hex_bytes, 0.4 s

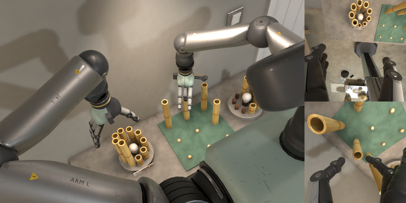R 27 921 758, -1 100 -1, -19 -1 -98, 48, tips 0 -33 145, 23 102 130, 0 32 146, -23 98 134. L -224 660 422, 0 100 0, 90 0 45, 126, tips 0 76 145, 23 -74 147, 0 -74 147, -23 -74 147. Base. Camera 1953, -12 78 61, 99 15 0

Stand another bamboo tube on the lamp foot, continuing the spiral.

79A85484F7EF7F88719F4800800800800800800800800800800800800800800800800800800000800800800800800800800800800800800800800800800
